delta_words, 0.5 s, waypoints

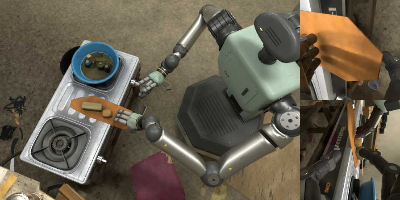R -16 1174 482, -66 20 -72, -14 -98 -15, 30, tips 0 -25 145, 23 102 130, 0 23 147, -23 102 129. L -90 1208 346, -50 83 26, 75 56 -35, 107, tips 0 64 145, 23 -61 147, 0 -61 147, -23 -61 147. Camera 1703, 2 93 36, 100 -2 0

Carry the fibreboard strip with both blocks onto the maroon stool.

R right 0 open 1t500500500i500501499m500501500 L left 21 up 3 near 3 tipaway 9 cw 13 tipleft 14 close 32t500487500i500521500m500521500r500521500
